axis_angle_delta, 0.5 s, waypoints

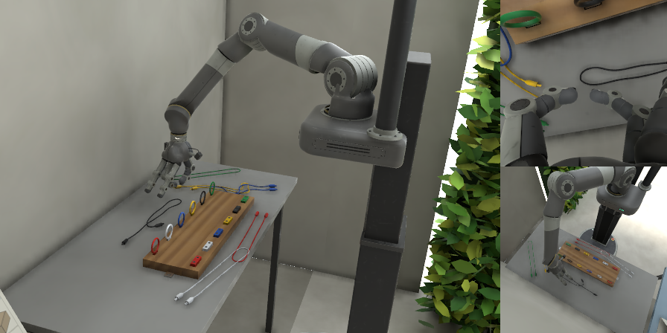R 653 -142 65, 0 0 -100, 29 96 0, 18, tips 0 -21 158, 30 125 157, 0 20 160, -30 125 157. Base. Camera -93 1482 851, 26 -89 -37, -95 -30 6

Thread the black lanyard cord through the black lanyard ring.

position: -0.8 11.0 1.6; rotation: 0.16 0.00 0.99 30.6; gripper: 1.8; thumb: 0.0 0.0 0.0; index: 0.0 0.0 0.0; middle: 0.0 0.0 0.0; ring: 0.0 0.0 0.0
base: 0.0 0.0 0.0
